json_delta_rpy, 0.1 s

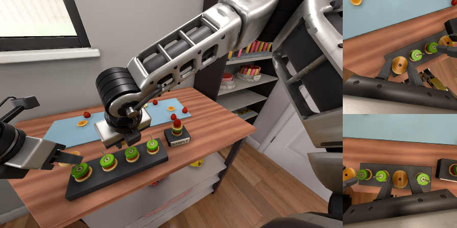R 386 12 119, 40 14 -91, 34 -94 1, 40. L 377 159 120, 36 -23 -91, -53 -85 1, 40. Base. Camera 122 -31 388, 75 -28 -59, -35 -94 0

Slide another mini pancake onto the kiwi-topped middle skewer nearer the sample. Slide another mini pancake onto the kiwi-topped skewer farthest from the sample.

{"right": {"position": {"x": 0.0, "y": 0.0, "z": -1.3}, "grip": 0.36}, "left": {"position": {"x": 0.1, "y": -0.1, "z": -1.2}, "grip": 0.36}}
